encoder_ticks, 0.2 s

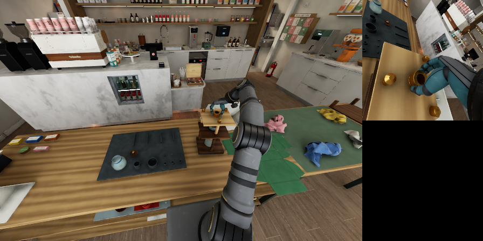R joints 31 40 5 53 31 77 -77, 569 -155 1118, -1 -2 -100, 70 71 -2, 37, tips 13 13 104, 20 62 105, 6 63 106. Torso joints 590. Base. Head -9 41. Camera 23 146 1570, 74 -11 -66, -15 -99 0
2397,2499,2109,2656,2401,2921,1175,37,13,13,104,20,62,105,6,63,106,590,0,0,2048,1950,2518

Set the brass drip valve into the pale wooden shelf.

2395,2497,2105,2664,2405,2916,1170,24,14,19,104,20,59,105,6,60,105,590,0,0,2048,1951,2518
